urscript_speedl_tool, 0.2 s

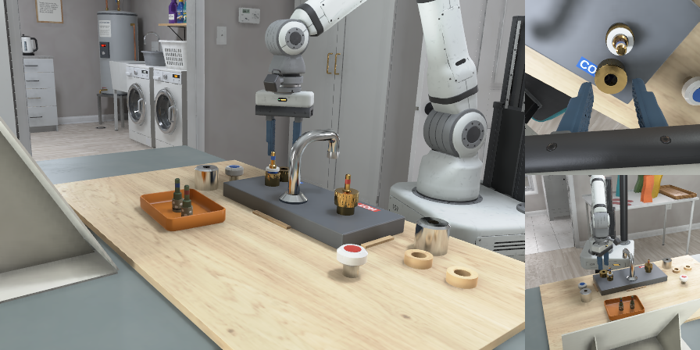R 49 212 1006, 1 100 0, -97 1 25, 40. Camera 1117, 1 26 97, 100 -3 0

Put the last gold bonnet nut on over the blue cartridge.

speedl(in_tool([-0.009, -0.004, 0.038, 0.00, 0.00, 0.00]), a=5)
rq_move(124)
